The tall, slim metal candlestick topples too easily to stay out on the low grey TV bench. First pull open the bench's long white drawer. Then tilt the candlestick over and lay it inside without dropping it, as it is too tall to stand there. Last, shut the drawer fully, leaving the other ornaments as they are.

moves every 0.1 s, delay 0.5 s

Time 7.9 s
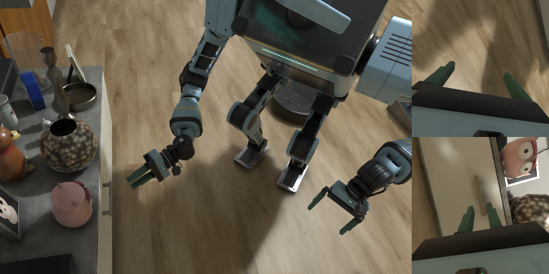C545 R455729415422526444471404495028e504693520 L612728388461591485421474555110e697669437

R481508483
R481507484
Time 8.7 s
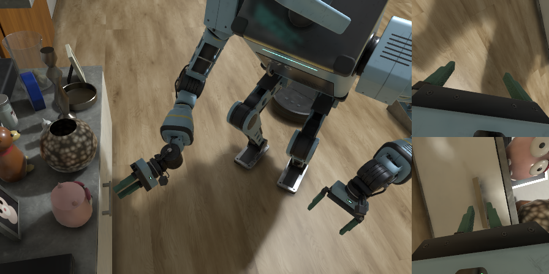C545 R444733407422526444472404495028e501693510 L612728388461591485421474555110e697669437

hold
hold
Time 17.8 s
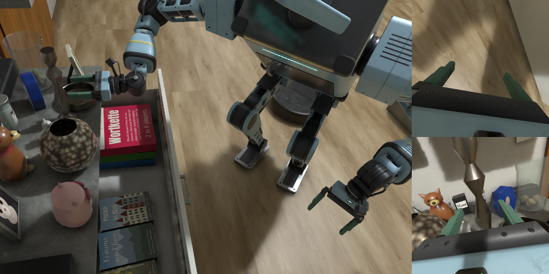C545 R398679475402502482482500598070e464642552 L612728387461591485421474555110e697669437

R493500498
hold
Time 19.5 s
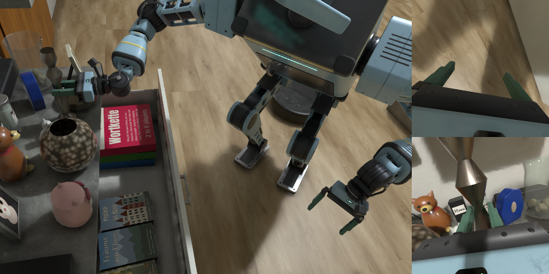C545 R386679473402502481481501598031e463645549 L612728387461591485421474555110e697669437

R535496492494508488500e501514491
R536501494494508487500
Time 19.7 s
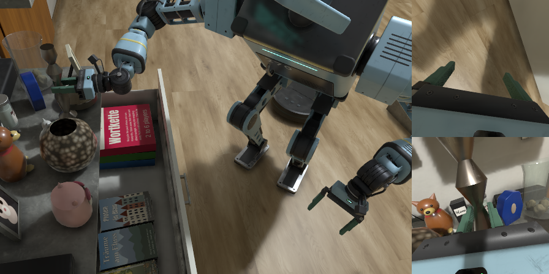C545 R388675472402505483483502599031e462643549 L612728387461591485421474555110e697669437

R536507497495508486500
R533512501495509487500
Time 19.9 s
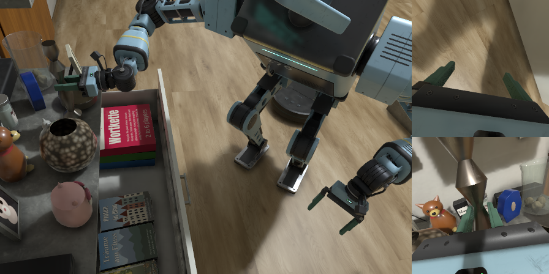C545 R393672470401510487487506599031e462642549 L612728387461591485421474555110e697669437

R527515505496508489500
R520515507497506491500
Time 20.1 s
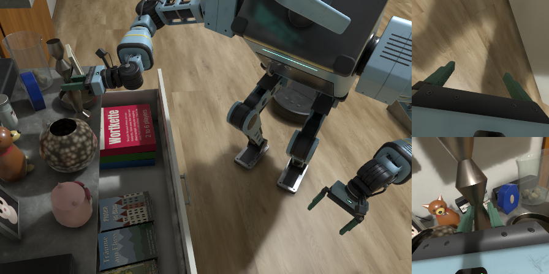C545 R398671469402516490492510599031e462643548 L612728387461591485421474555110e697669437

R511510505499504495500
R504504502
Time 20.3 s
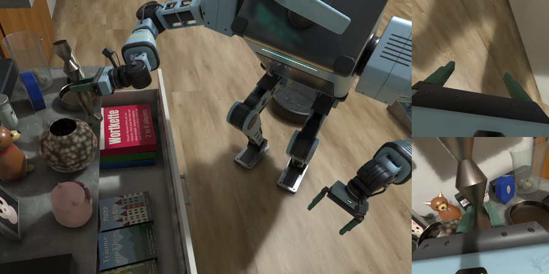C545 R406671467403525495499515599031e462647546 L612728387461591486421474555110e697669437

hold
hold
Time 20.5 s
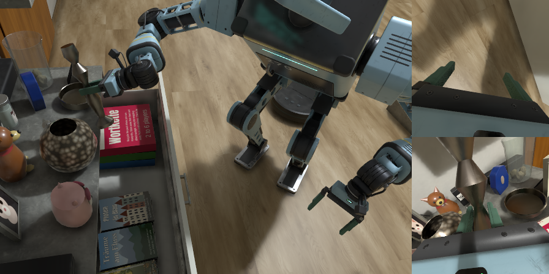C545 R415674467407537501509520598031e464652544 L612728387461591486421474555110e697669437

R504508501498502497500e502503499
R509519503497505494500e505509497
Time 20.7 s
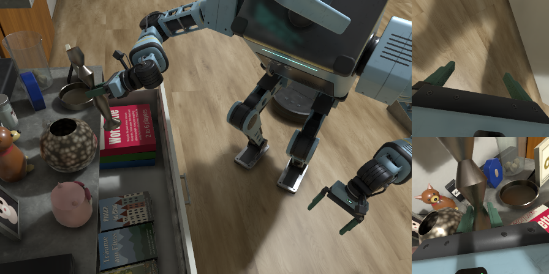C545 R418677468409541503513521597031e465655543 L612728387461591485421474555110e697669437

R515530505497508491500
R519537506497509489500
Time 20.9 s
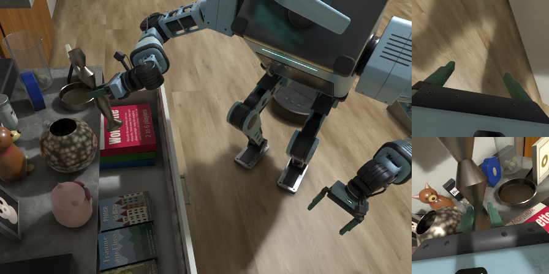C545 R419678468410542505514521597031e466656543 L612728387461591486421474555110e697669437

R521542507496510487500
R522543507495512487500e518524495
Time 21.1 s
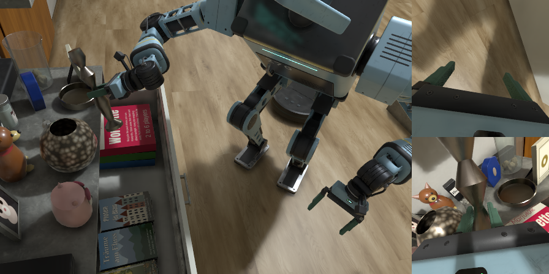C545 R419678469409542505514521597031e466656543 L612728388461591486421474555110e697669437

R523544507495512487500e518521495
R523544507496511487500e519520497
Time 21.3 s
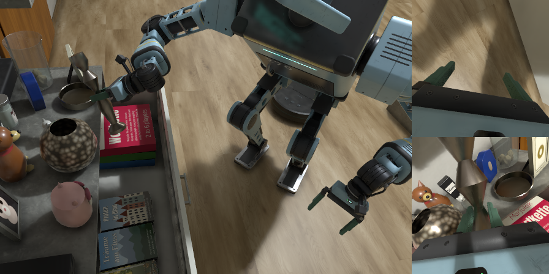C545 R421683469412548508521523595031e467658542 L612728387461591485421474555110e697669437

R522542507496511487500e520519498
R521541507495512487500e520518498
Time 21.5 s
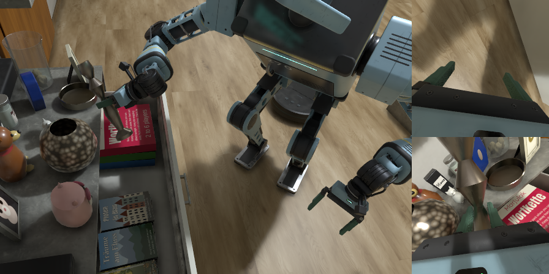C545 R426692471418556512530523593031e470663541 L612728387461591486421474555110e697669437

R519540506495512487500e519516498
R518541505495511487500e518514498
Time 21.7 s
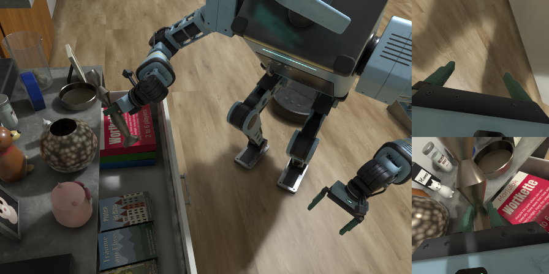C545 R431702472425564517540524588031e474669540 L612728387461591485421474555110e697669437

R514540503496508488500e515512497
R509538499496505489500e512510495
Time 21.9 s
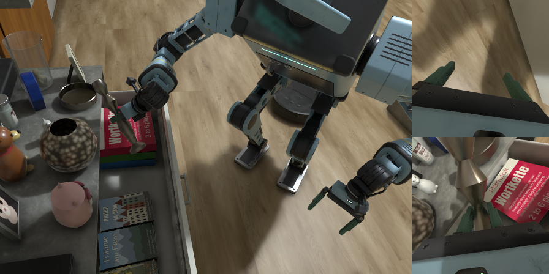C545 R436712473433572521550522584031e478673539 L612728388461591485421474555110e697669437

R503535494497501491500e507507492
R497533490498497493500e502505489
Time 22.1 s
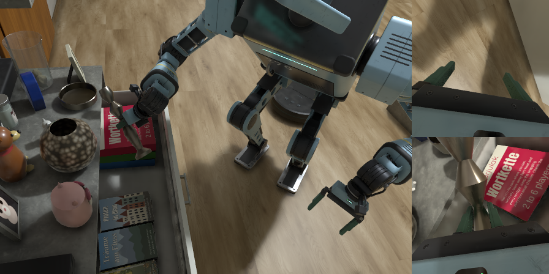C545 R440721475443579523560521578031e482677538 L612728387461591485421474555110e697669437

R493528487499491495500e497502489
R491522485500486497500
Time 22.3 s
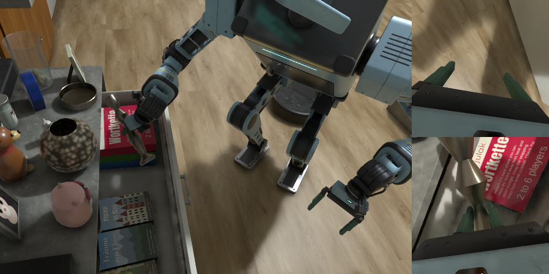C545 R444730475452585524567517572031e486680537 L612728387461591485421474555110e697669437

R488511482501483499500
R487504481502483500500
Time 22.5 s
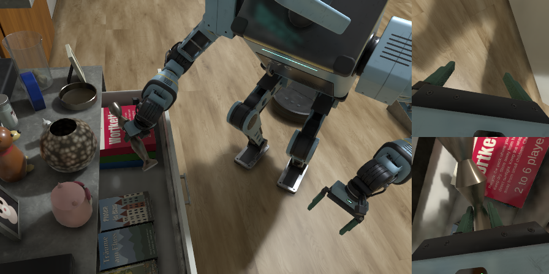C545 R445737475458588524570515570031e489683536 L612728387461591486421474555110e697669437

R490506483502483497500
R496512487501484494500
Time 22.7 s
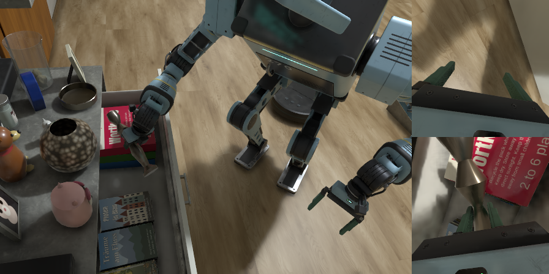C545 R444746473463591521569511572031e490684533 L612728388461591486421474555110e697669437

R499516490501484492500
R501518492501485490500
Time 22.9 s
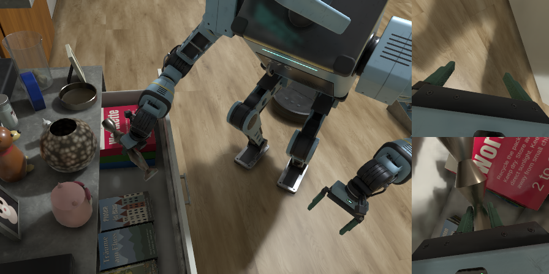C545 R442750469463591517560510579031e488684531 L612728388461591485421474555110e697669437

R502519493500485490500
R503519494500485489500
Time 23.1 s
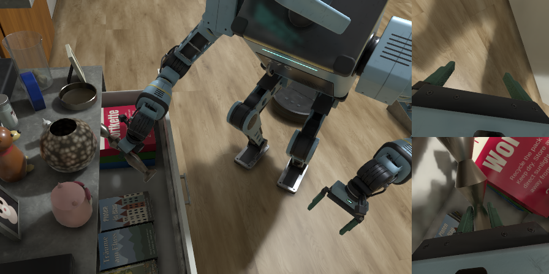C545 R439751465461591513549508587031e486683529 L612728387461591485421474555110e697669437

R503519494501486489500
R503520494501486489500
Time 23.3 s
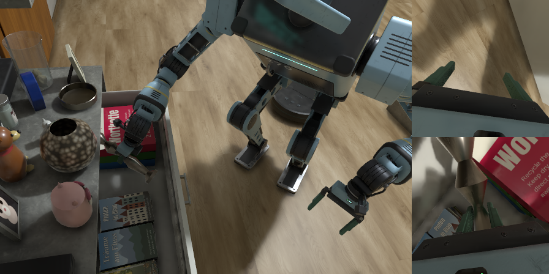C545 R438755463465593509539505592031e484683527 L612728387461591485421474555110e697669437

R504522495500486489500
R504523495500486489500
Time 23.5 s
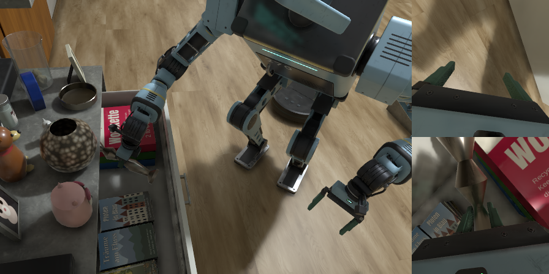C545 R438759461472596506528502596031e483682525 L612728387461591485421474555110e697669437

R503524496501487490500
R503523496501488491500
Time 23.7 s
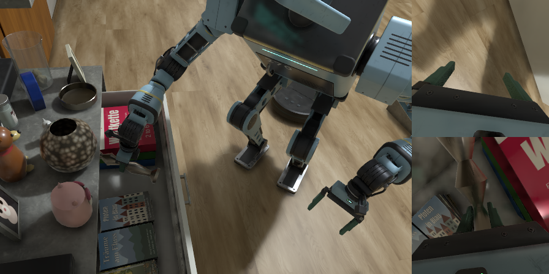C545 R439764460479598503517500599031e482682523 L612728387461591485421474555110e697669437

R503523497500491493500
R502522498500493495500
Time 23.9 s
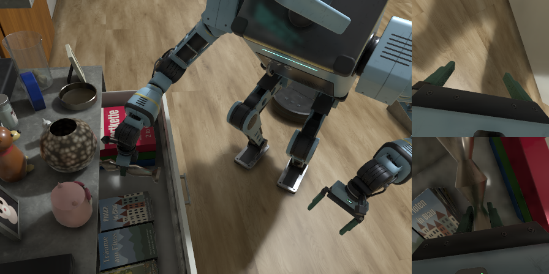C545 R439768458487599502506499600031e481682519 L612728387461591485421474555110e697669437

R501518499
R500513499
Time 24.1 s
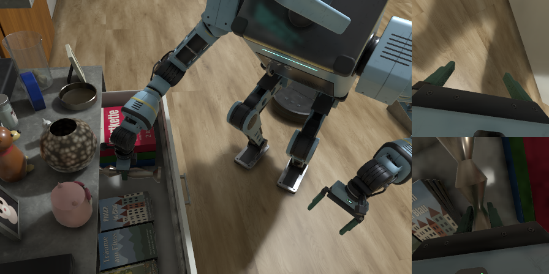C545 R440774457496600501495499600031e481682515 L612728387461591485421474555110e697669437

R499509500
R500507500
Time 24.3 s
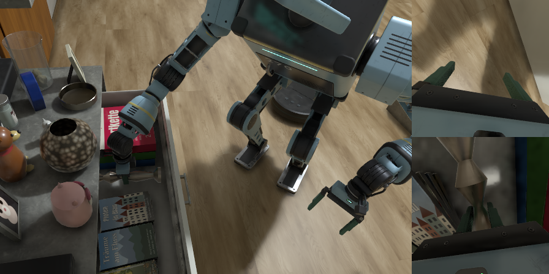C545 R441778457501600501488499599031e480682508 L612728387461591485421474555110e697669437

R500504500500499500500
hold
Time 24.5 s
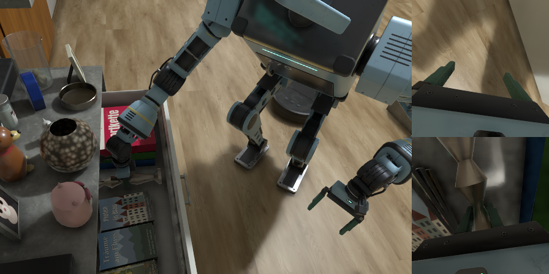C545 R441784456506600501482500598031e481682500 L612728387461591485421474555110e697669437

R500502500500500500500
hold
